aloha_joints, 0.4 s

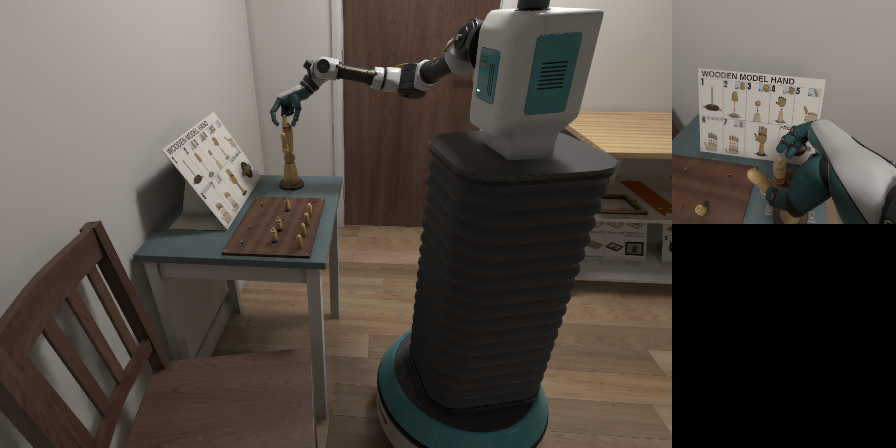R joints 17 62 82 78 -56 24, 524 -534 976, 23 50 -84, 92 -40 1, 47, tips 15 15 124, 26 76 125, 7 77 125, -10 40 59, -22 40 54. Torso joints 357. Base. Camera 537 874 1366, -11 -86 -50, -99 14 -2
[0.298, 1.083, 1.429, 1.360, -0.973, 0.413, 0.49, 0.015, 0.015, 0.124, 0.026, 0.076, 0.125, 0.007, 0.077, 0.125, -0.010, 0.040, 0.059, -0.022, 0.040, 0.054, 0.357, 0.000, 0.000, 0.000]

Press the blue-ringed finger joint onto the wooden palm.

[0.294, 1.086, 1.431, 1.362, -0.971, 0.413, 0.52, 0.015, 0.014, 0.124, 0.023, 0.079, 0.125, 0.006, 0.079, 0.125, -0.010, 0.040, 0.064, -0.021, 0.039, 0.060, 0.357, 0.000, 0.000, 0.000]
